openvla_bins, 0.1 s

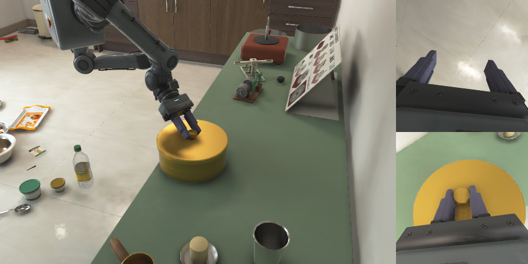R -19 2 1012, 52 82 -23, -78 35 -51, 30. L -167 -188 1727, 12 88 46, -99 13 2, 94. Base. Camera 1352, 0 -83 -56

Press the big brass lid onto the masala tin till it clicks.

128 130 128 128 128 128 0 128 128 128 128 128 128 255 128 128 128
